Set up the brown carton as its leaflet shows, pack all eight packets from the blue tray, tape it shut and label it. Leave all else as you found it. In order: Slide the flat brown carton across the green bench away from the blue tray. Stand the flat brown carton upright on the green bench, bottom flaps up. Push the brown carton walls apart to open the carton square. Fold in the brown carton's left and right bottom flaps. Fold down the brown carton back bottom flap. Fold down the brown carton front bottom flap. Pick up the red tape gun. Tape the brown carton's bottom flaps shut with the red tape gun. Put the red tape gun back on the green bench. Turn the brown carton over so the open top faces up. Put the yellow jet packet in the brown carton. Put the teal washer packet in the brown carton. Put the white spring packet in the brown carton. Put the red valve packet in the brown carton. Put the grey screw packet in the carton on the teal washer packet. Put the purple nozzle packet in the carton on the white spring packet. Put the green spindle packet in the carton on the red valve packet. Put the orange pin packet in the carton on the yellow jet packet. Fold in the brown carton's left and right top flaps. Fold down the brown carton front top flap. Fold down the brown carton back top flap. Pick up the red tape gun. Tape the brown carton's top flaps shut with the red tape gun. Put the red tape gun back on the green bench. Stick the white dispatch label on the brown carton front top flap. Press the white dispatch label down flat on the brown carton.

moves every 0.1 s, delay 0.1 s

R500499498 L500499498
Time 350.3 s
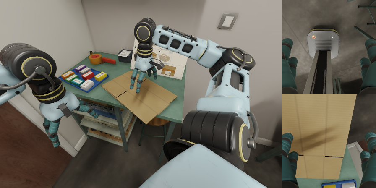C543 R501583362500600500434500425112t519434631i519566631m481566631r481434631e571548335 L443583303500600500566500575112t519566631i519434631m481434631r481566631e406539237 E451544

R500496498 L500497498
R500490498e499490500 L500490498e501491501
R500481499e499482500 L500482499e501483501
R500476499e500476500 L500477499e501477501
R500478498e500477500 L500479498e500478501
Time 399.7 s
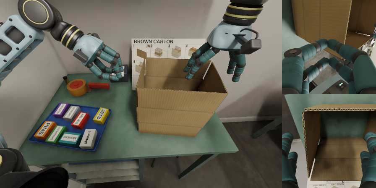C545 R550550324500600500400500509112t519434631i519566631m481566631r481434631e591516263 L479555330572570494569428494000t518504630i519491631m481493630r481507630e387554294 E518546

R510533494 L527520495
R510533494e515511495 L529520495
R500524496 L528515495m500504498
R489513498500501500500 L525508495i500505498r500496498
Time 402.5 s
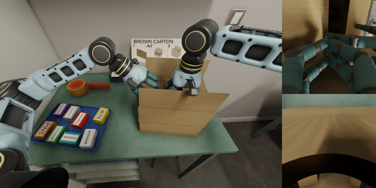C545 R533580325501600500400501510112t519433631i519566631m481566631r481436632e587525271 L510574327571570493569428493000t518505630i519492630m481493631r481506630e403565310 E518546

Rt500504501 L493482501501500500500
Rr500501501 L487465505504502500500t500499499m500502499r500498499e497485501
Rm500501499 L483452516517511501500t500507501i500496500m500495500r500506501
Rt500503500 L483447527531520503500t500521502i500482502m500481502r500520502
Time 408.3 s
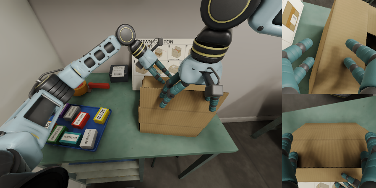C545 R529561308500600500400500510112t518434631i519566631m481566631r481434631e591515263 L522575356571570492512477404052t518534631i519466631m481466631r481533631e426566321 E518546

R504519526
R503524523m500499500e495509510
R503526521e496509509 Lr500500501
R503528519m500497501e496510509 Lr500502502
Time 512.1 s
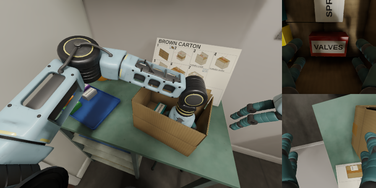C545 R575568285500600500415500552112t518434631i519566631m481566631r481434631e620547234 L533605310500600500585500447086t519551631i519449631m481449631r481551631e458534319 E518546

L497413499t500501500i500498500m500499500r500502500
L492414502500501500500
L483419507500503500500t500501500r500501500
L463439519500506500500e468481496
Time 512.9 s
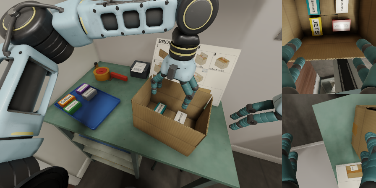C545 R575568285500600500415500552112t518434631i519566631m481566631r481434631e620547235 L515565320501600500579499439088t519552631i519448631m481448631r481552631e436523316 E518546

L419502543500514501500
L419505543500516501500
L419509543500520501500e443522486
L420515543501526501500e448523483
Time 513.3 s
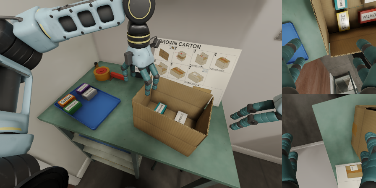C545 R575568285500600500415500552112t518434631i519566631m481566631r481434631e621547234 L490565335501600500568499427088t519552631i519448631m481448631r481552631e415530314 E518546

L421521543501532501500e455523482
L422526542501538501500e459526481
L423530541500541502500e466524482
L423532541500543502500e471521482
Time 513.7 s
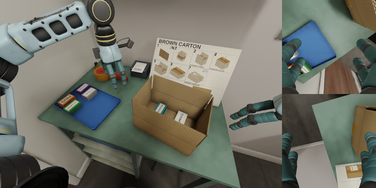C545 R575568285500600500415500552112t518434631i519566631m481566631r481434631e621547234 L465572349501600500538499407088t519552631i519448631m481448631r481552631e401538308 E518546

L424533541501544502500
L424533541501544501500
L425533540501544501500
L431537536501540501500
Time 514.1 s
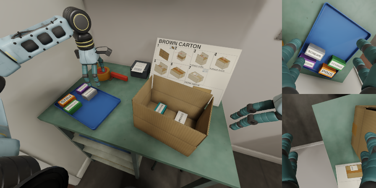C545 R575568285500600500415500552112t518434631i519566631m481566631r481434631e621547234 L441582363501600500490500400088t519552631i519448631m481448631r481552631e394543303 E518546

L440542531501535501500
L458546521501524501500
L474545512501515502500
L488533504
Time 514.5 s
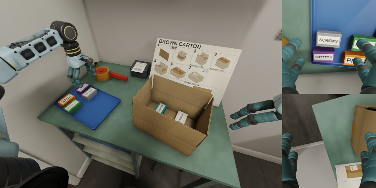C545 R575567285500600500415500552112t518434631i519566631m481566631r481434631e621547234 L423595372501600499455500411088t519552631i519448631m481448631r481552631e393548302 E518546

hold
L499506499
hold
hold
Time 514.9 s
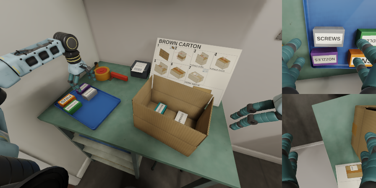C545 R575568285500600500415500552112t518434631i519566631m481566631r481434631e621547234 L421602373500600500452500412088t519552631i519448631m481448631r481552631e393549302 E518546

hold
hold
hold
L502499499
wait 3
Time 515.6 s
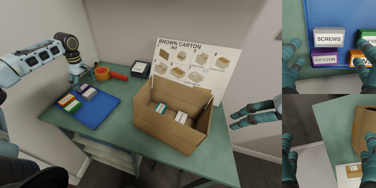C545 R575568285500600500415500552112t518434631i519566631m481566631r481434631e621547234 L421602373500600500452500412088t519552631i519448631m481448631r481552631e393549302 E518546

hold
L500513499
L500527499e501502500
L500537499
L500537499
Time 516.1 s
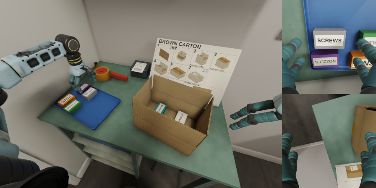C545 R575568285500600500415500552112t518434631i519566631m481566631r481434631e621547235 L421607373499600500452500412088t519552631i519448631m481448631r481552631e393550302 E518546

L500533499
L500528498
L500518498
hold
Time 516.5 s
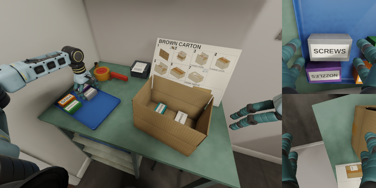C545 R575568285500600500415500552112t518434631i519566631m481566631r481434631e621547234 L421618373499600500452500412088t519552631i519448631m481448631r481552631e393552303 E518546

hold
L500500499t500495500i500505500m500504500r500496500
hold
Lt500495500m500504500r500496500
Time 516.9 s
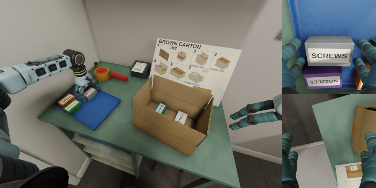C545 R575568285500600500415500552112t518434631i519566631m481566631r481434631e621547234 L421619373500600500452500412084t519549631i519449631m481450631r481551631e393552303 E518546

L500499499t500495500i500505500m500504500r500496500
Lt500495500i500505500m500504500r500495500
Lt500495500i500505500m500504500
Lt500501500i500505500m500505500r500495500
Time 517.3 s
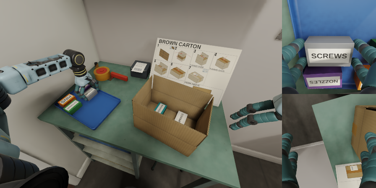C545 R575568285500600500415500552112t518434631i519566631m481566631r481434631e621547234 L421619373500600500452500412073t519544631i519455631m481454631r481546631e393552303 E518546

Lt500501500i500499500r500495500
Lt500499500i500501500m500501500r500499500
Lt500493500i500508500m500507500r500493500
Lt500489500i500515500m500514500r500486500
Lt500487500i500519499m500519499r500481499
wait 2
L500481499t500489499
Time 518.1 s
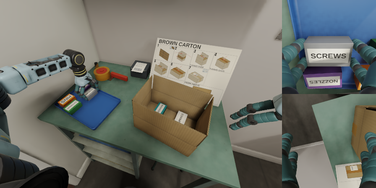C545 R575568285500600500415500552112t518434631i519566631m481566631r481434631e621547234 L421619373500600500452500412069t519542631i519456631m481457631r481542631e393552303 E518546

L501462498500501500500
L507443497500504499500
L516435494500509500500
L534437488500520500500
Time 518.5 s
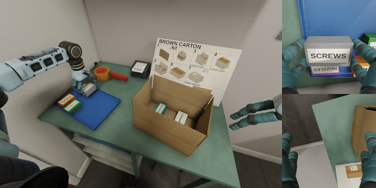C545 R575568285500600500415500552112t518434631i519566631m481566631r481434631e621547234 L423605373500600500449500414069t519542631i519456631m481457631r481542631e393549302 E518546

L552443483500530500500e511483509
L567451479500539500500e518481515
L575456476499544500500
L578459475499546501500
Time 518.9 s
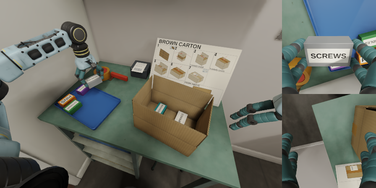C545 R575568285500600500415500552112t518434631i519566631m481566631r481434631e621547234 L441588367500600501421500439069t519542631i519456631m481457631r481542631e397544305 E518546

L579461474499547500500
L579461474500546500500
L579462474500546500500e545480523
L580464474500544500500e550478521
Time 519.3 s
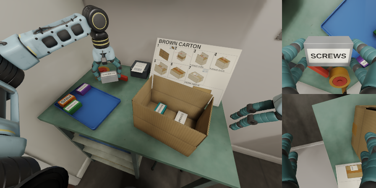C545 R575568285500600500415500552112t518434631i519566631m481566631r481434631e621547234 L467576359499600500401499487069t519542631i519456631m481457631r481542631e409538313 E518546

L580467474500542500500e555479519
L580473473499537499500e559482516
L580480474499531499500e561485512
L580487474500525499500
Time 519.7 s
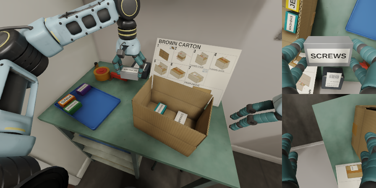C545 R575568285500600500415500552112t518434631i519566631m481566631r481434631e621547234 L492566351499600500405499530069t519542631i519456631m481457631r481542631e427532318 E518546

L578495475500521499500
L572512476500517499500
L561531480500513499500
L540552486500508499500e527519504
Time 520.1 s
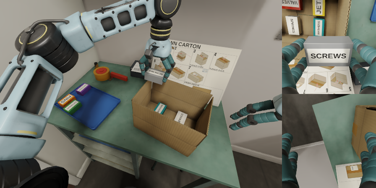C545 R575568285500600500415500552112t518434631i519566631m481566631r481434631e620547234 L516568344499600500413499550069t519542631i519456631m481457631r481542631e446531320 E518546

L520567493
L506576497
L500577499
L498568499
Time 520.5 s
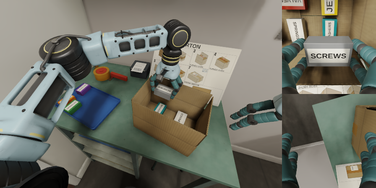C545 R575568285500600500415500552112t518434631i519566631m481566631r481434631e620547234 L522591342499600500415500553069t519542631i519456631m481457631r481542631e449540322 E518546

L498556499e497523503
L498542499
L498531499
L498519499
